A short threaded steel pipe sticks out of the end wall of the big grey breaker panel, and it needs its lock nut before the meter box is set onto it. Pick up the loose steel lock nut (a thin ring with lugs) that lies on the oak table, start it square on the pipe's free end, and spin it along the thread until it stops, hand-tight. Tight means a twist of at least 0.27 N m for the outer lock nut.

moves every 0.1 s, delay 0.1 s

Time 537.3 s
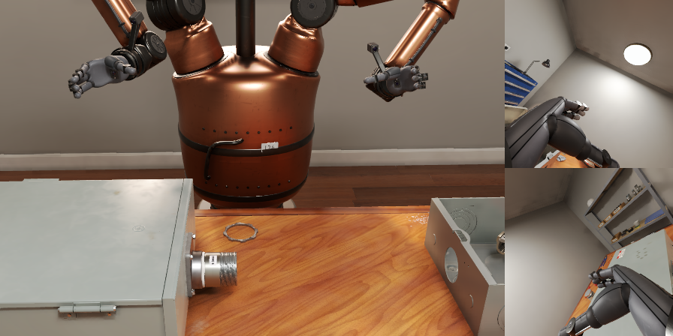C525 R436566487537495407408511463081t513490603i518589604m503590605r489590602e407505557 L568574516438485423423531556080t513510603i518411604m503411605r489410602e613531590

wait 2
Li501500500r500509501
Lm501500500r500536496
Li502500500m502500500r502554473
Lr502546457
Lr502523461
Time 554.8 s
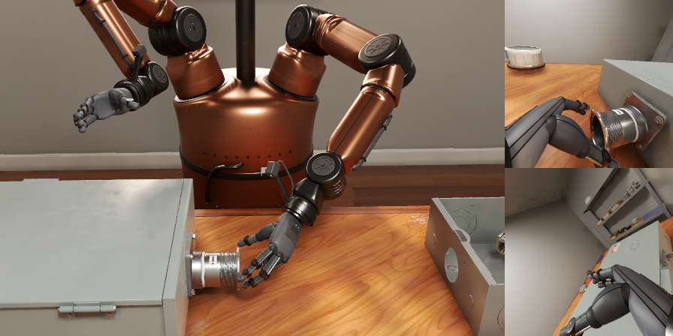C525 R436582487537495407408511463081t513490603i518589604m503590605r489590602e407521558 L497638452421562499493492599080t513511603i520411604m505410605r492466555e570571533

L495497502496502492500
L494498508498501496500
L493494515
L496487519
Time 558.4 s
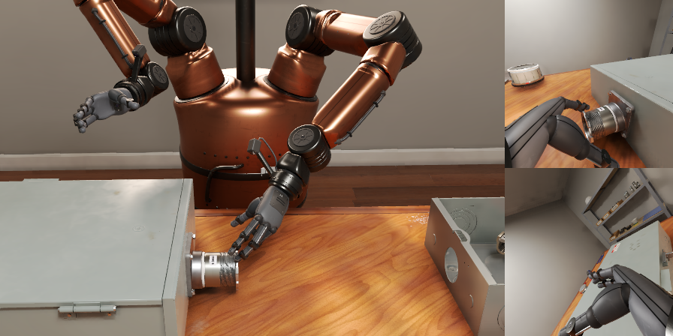C525 R436582487537495407408511463081t513490603i518589604m503590605r489590602e407521558 L493632463430571496495501600080t513511603i520411604m507402603r492466555e573561536

L499524525m496516504
L506501507m493511503
L511473489m496504501
L510473468m497499500
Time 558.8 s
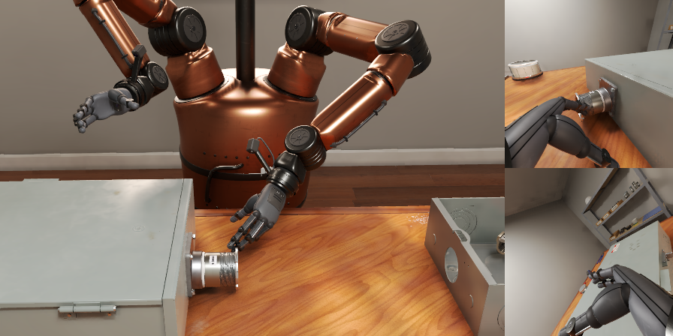C525 R436582486537495407408512463081t513490603i518589604m503590605r489590602e407521558 L493635472429571497496500600080t513511603i520411604m507416606r492466555e579565538

L503487457m500495499
L500496470m501494499
hold
L501499500
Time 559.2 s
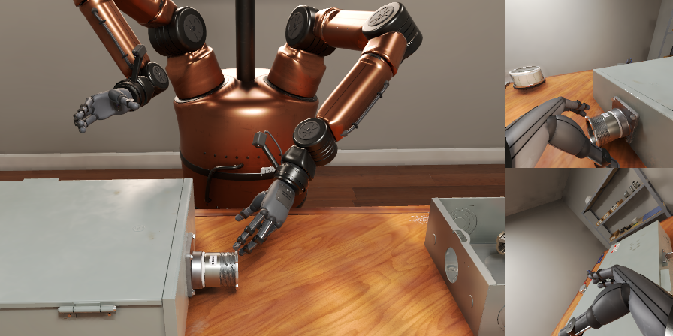C525 R436582486537495407408512463081t513490603i518589604m503590605r489590602e407521558 L496628459429571497496500600080t513510603i520411604m504413606r492466555e571557535

L500499501
Lm500499500
hold
L500504498
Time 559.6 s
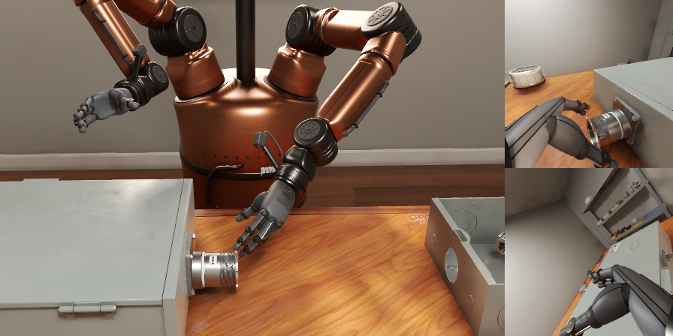C525 R436582487537495407408511463081t513490603i518589604m503590605r489590602e407521558 L496628459430571497495500600080t513510603i520411604m505411606r492466555e571557535

L499520487
L498531481
L495521493
L494503509
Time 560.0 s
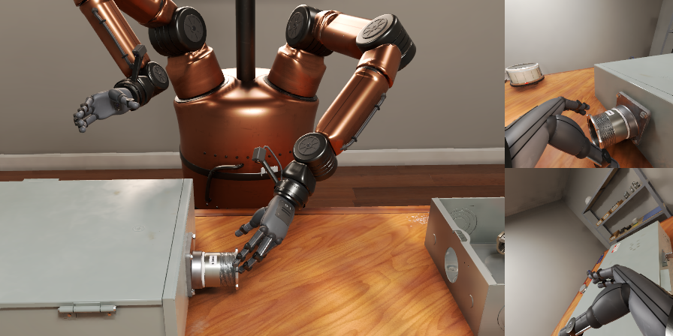C525 R436582487537495407408511463081t513490603i518589604m503590605r489590602e407521558 L495635454430571497495500600080t513511603i520411604m505410606r492466555e567564533

L496487519
L497482524
L497487531m502506501e521492510
L497499536m502507501e525506511
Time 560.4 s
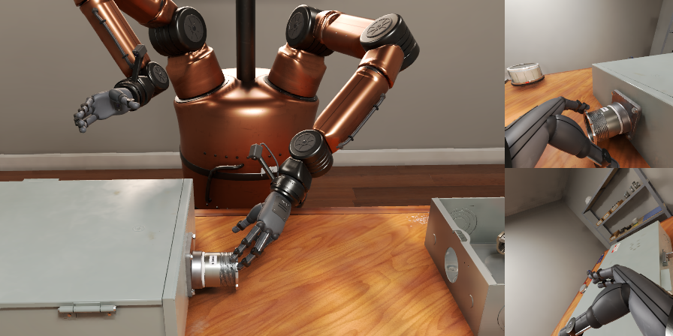C525 R436582487537495407408511463081t513490603i518589604m503590605r489590602e407521558 L494633460430571496494500600080t513511603i520411604m504405604r492466555e571561535

L497516534m502512502e518518507
L497522526m500515503
L500502510m497515504
L504475489m498510502
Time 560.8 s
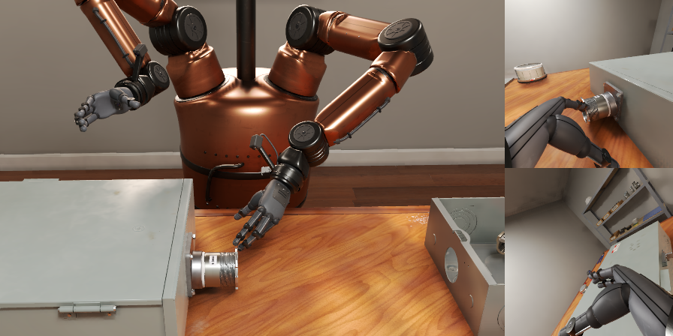C525 R436582487537495407408511463081t513490603i518589604m503590605r489590602e407521557 L494636473430571494494502600080t513511603i520411604m507409604r492466555e580567539

L506474468m499501501
L504491455500500500500m499495500
L499517457
L496532471m500495499
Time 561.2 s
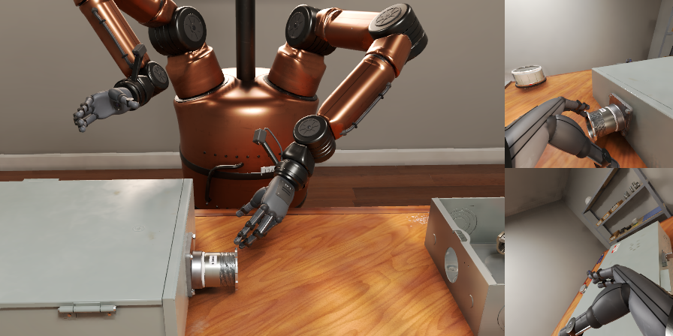C525 R436582487537495407408511463081t513490603i518589604m503590605r489590602e407521558 L496628461430571496495500600080t513511603i520411604m506415606r492466555e573558536

L494522493
L493503510
L496488519
L498482523
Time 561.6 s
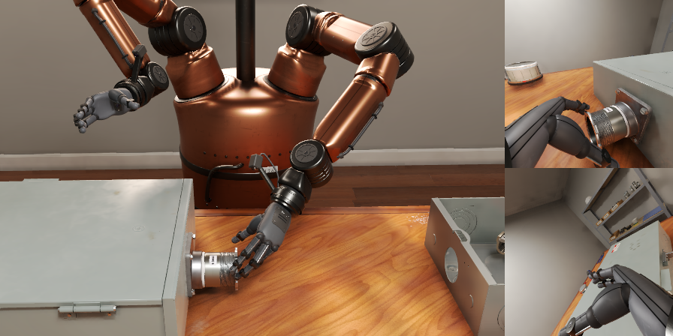C525 R436582487537495407408511463081t513490603i518589604m503590605r489590602e407521557 L494637455430571496495500600080t513510603i520411604m505408605r492466555e568566533

L499488531m500506501
L498500536m500508502
L498517534m499511503
L500523525m496514504
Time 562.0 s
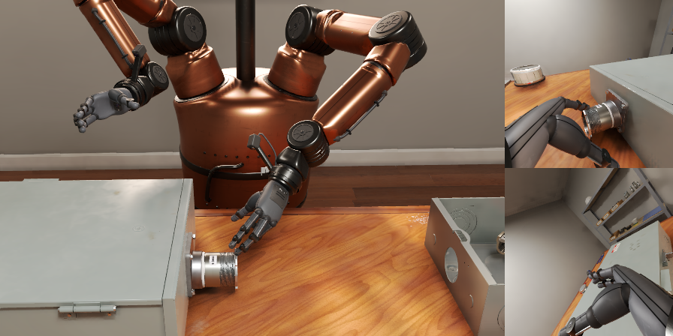C525 R436582487537495407408511463081t513490603i518589604m503590605r489590602e407521557 L493631467430571495494502600080t513511603i520411604m509401602r492466555e576562537

L503503509m494515504
L509475488m495508501
L507474469m498500500
L503491455m499495499
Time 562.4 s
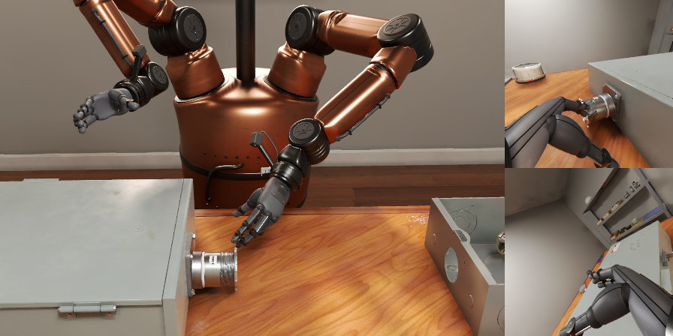C525 R436582486537495407408511463081t513490603i518589604m503590605r489590602e407521558 L495631470430571496495501600080t513511603i520411604m506417606r492466555e579561539

L499517457m500494499
L496532470m501496499
L494523492m501498500
L493503510
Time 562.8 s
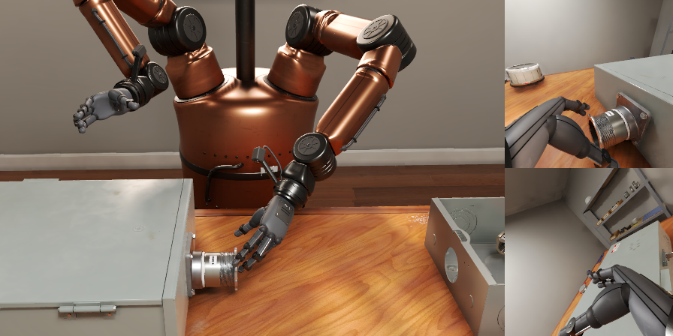C525 R436582486537495407408512463081t513490603i518589604m503590605r489590602e407521557 L495635454430571497495500600080t513510603i520411604m505412605r492466555e568565533

L496488519m500499500
L499482524
L499488531m500506501e522490511
L499500536m500508502e524504511
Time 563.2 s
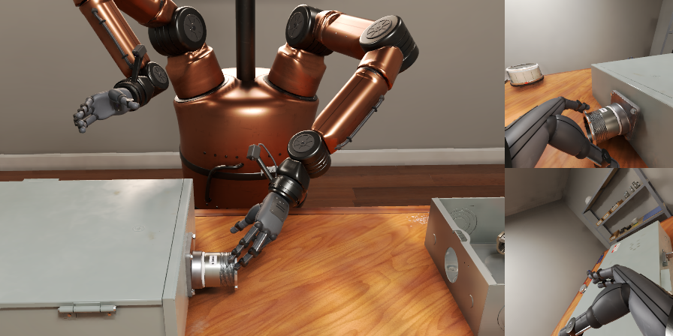C525 R436582486537495407408511463081t513490603i518589604m503590605r489590602e407521557 L493633460430571496495501600080t513511603i520411604m506404604r492466555e571562535

L498517534m498511502
L499523525m496514503
L503503509m492515504
L508475488
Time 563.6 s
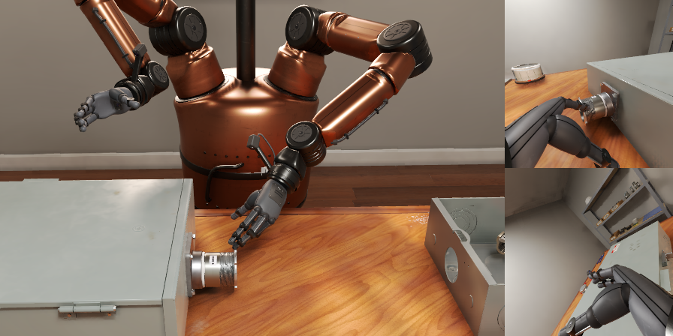C525 R436582487537495407408511463081t513490603i518589604m503590605r489590602e407521558 L493636473430571494494502600080t513511603i520411604m508410604r492466555e580568539

L506474469m499500500
L503491455m501495499
L499516457m501494499
L496531470
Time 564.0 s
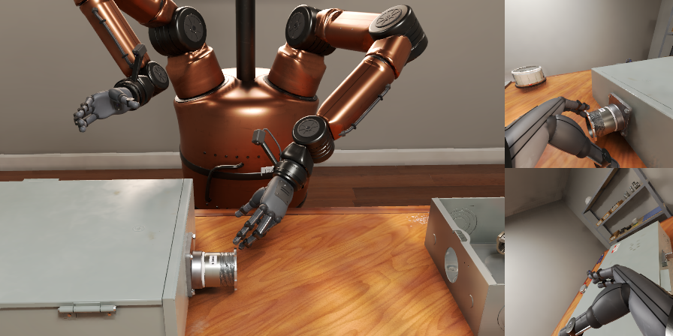C525 R436582487537495407408511463081t513490603i518589604m503590605r489590602e407521558 L496629461430571496495500600080t513511603i520411604m505415606r492466555e573559536

L494523492m500498500
L493504510
L496488520
L499482524
